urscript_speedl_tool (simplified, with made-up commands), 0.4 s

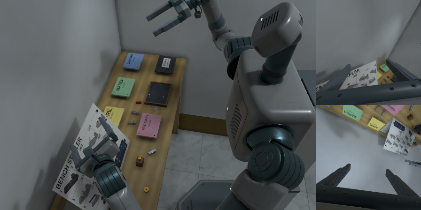R -28 688 1074, -86 45 -24, 23 -8 -97, 128. L -254 817 585, -45 30 84, 73 -43 54, 128. Base. Camera 1203, -1 75 66, 100 1 0

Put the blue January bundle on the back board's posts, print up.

right: speedl(in_tool([0.170, -0.105, 0.136, 0.05, 0.24, -0.27]), a=5)
right: rq_move(0)
left: speedl(in_tool([0.000, 0.000, 0.000, 0.00, 0.00, 0.00]), a=5)
left: rq_move(0)
set_base([0.000, 0.000, 0.000])
